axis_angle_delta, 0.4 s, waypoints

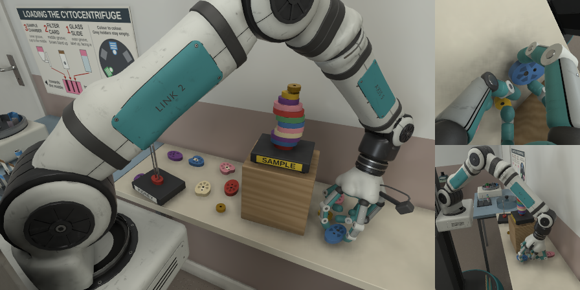R 444 -353 24, -32 14 -94, 12 99 11, 39, tips 0 15 127, 35 -14 147, 22 33 147, -16 22 108, -26 -9 109. Camera -78 -296 523, 76 40 -51, 45 -89 -3

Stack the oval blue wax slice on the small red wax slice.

position: 0.0 0.0 1.3; rotation: 0.21 0.19 0.96 0.2; gripper: 2.4; thumb: 0.0 0.0 0.0; index: -0.4 0.7 -0.2; middle: 0.0 -0.7 -0.1; ring: 0.0 0.0 0.0; little: 0.0 0.0 0.0
